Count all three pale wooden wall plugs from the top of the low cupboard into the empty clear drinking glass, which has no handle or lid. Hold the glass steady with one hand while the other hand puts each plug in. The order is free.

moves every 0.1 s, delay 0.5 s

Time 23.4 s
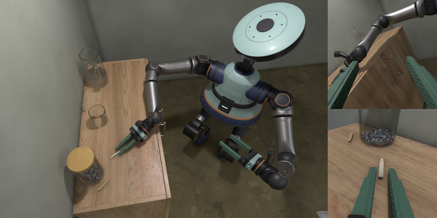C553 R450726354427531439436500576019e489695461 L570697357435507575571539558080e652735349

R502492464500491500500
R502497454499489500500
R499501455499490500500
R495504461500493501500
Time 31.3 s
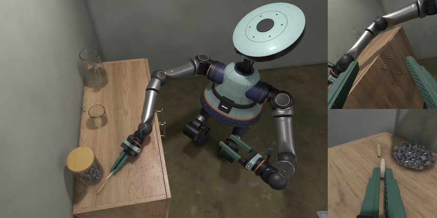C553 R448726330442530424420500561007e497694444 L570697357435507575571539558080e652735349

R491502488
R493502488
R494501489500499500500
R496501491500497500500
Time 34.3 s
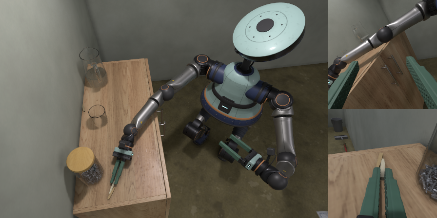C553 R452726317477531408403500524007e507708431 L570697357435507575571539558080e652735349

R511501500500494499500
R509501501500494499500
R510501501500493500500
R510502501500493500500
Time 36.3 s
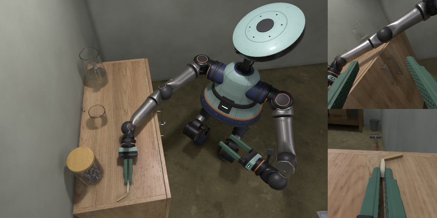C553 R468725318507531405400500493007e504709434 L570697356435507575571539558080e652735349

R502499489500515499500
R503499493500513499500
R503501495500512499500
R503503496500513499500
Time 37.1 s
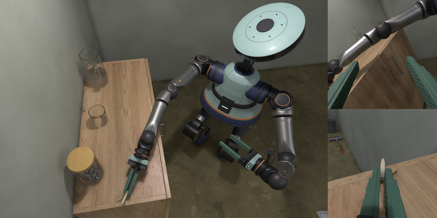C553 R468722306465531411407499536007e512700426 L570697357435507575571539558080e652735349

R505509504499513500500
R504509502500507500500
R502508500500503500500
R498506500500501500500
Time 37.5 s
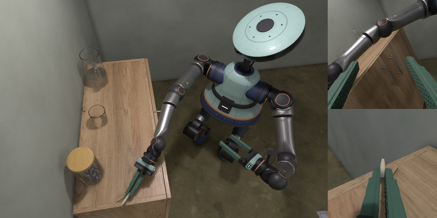C553 R469722305447531421417499555007e521697421 L570697356435507575571539558080e652735349

R496502502500501500500
R493502504500502499500
R490502506
R491502506501503500500
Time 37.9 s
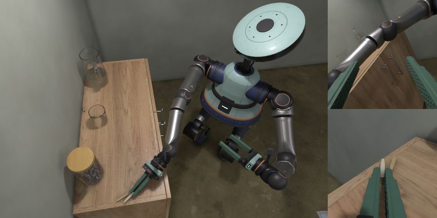C553 R472725306433530432429500570007e528701417 L570697356435507575571539558080e652735349

R491502508501505500500
R494502508500506500500
R492502509500506500500
R493502509501505500500
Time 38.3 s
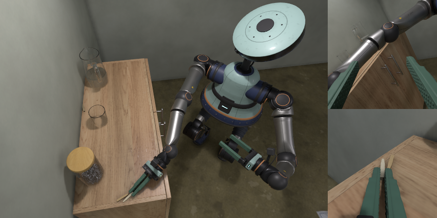C553 R470726307432530434430500572007e529703416 L570697357435507575571539558080e652735349

R494502509501505499500
R493502509500506499500
R493502509500506500500
R494502509500505500500
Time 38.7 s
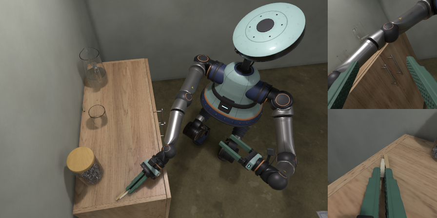C553 R467726310428530438435500576007e529703416 L570697357435507575571539558080e652735349

R494502509500505500500
R494502509501505499500
R495502508501504499500
R497502505500503500500
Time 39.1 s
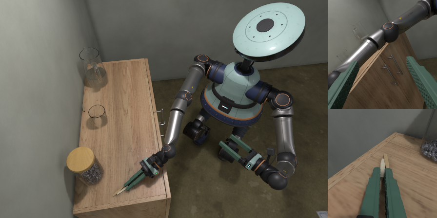C553 R464726313423530444441500581007e529703416 L570697357435507575571539558080e652735349

hold
hold
R498502503501501499500
R497502505501503499500
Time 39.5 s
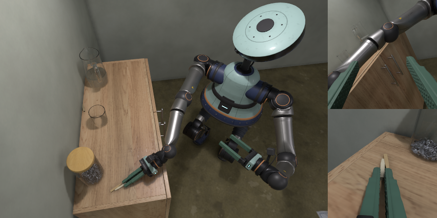C553 R462726317419530450447500585007e529703416 L570697356435507575571539558080e652735349

R496502508500505500500
R497502510500506500500
R496502511500506500500
R495502511500506499500
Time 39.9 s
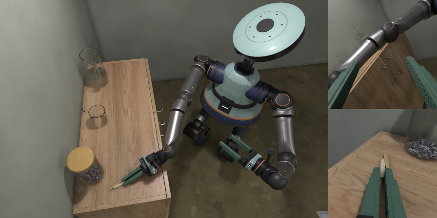C553 R461726318418530452450500586007e529703416 L570697357435507575571539558080e652735349

R496502510500506499500
R497502508500504500500
R499502504501502500500
R499502502
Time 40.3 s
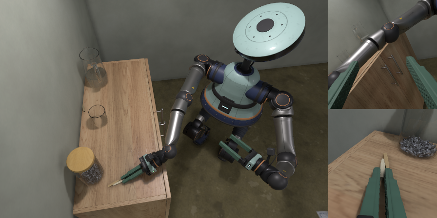C553 R460726321415530457455500589007e529703416 L570697357435507575571539558080e652735349

hold
hold
R501498500
R502493501
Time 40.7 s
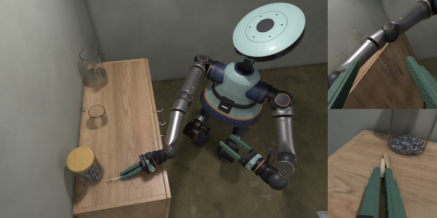C553 R458726325412530464462500593007e529703416 L570697356435507575571539558080e652735349

R500491505500498500500
R497493511500496500500
R496495515500495499500
R496496519500493499500
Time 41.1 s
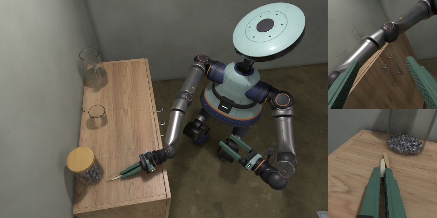C553 R458726326411530465463500593007e529703416 L570697357435507575571539558080e652735349

R493499527500491500500
R491501534500489500500
R491502537500487499500e462483554
R490503539500487499500e462496559
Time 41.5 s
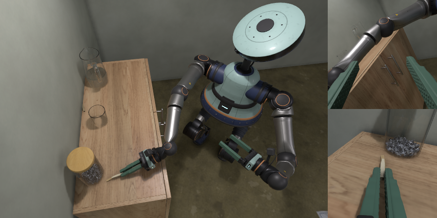C553 R458723328412530462460499592007e521695421 L570697356435507575571539558080e652735349

R493506531500489499500e472503548
R496508520501492500500e484505531
R498509510
R499509503
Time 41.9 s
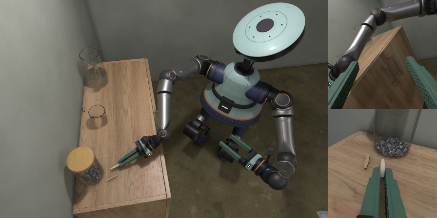C553 R455722339418530451449500586007e506683437 L570697356435507575571539558080e652735349

hold
hold
R500502500500500499521
hold
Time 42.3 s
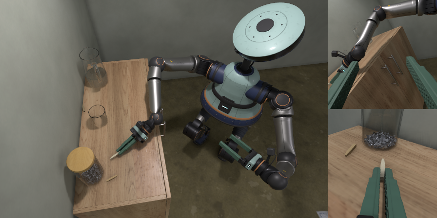C553 R451724353427530439436500577007e494682457 L570697356435507575571539558080e652735349

hold
hold
hold
hold
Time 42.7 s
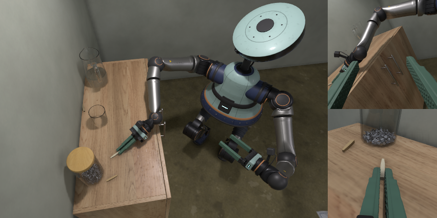C553 R451726354427530438435500576007e493683458 L570697357435507575571539558080e652735349

hold
hold
hold
R499498501
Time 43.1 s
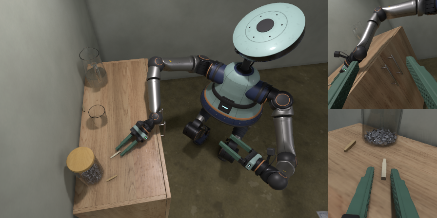C553 R451726353428530438435500576027e493683458 L570697356435507575571539558080e652735349

R500495498
R503491486500502500500
R505491472500504500500
R504494459500506500500
R503497452500506501500
R500501456500505501500
R496503462500504500500
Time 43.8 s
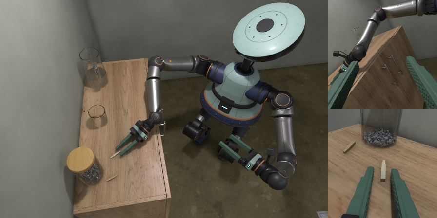C553 R451724352427531439436500577028e493683458 L570697357435507575571539558080e652735349

R489506472
R484508481
R483507488
R488505493500500501500
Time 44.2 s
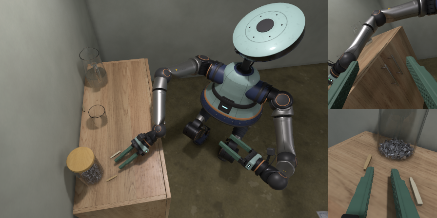C553 R453722334422531445442500581028e502686440 L570697356435507575571539558080e652735349

R493503498
hold
hold
hold
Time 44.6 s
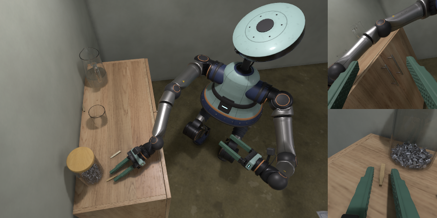C553 R448725323421531447444500583028e515698425 L570697356435508575571539558080e652735348

R500501500500500500472
R500502500
hold
hold
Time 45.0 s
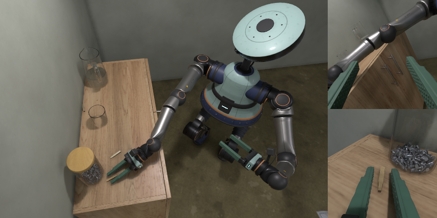C553 R446726322421531447444500583028e522705420 L570697357435507575571539558080e652735349

hold
hold
hold
hold
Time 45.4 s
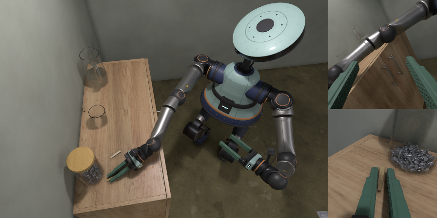C553 R446726322421531447444500583009e521705420 L570697357435507575571539558080e652735349

R503497500
R505492503
R503489512e476468520
R502491521e471465527
R501494529e471468532
R501497536e471471538
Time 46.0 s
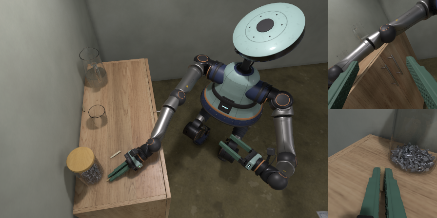C553 R446726322421531447444500583007e521705420 L570697357435507575571539558080e652735349

R499499544e472474543
R497502550500499499500e470483550
R498501551e471494552
R498500551e477495551
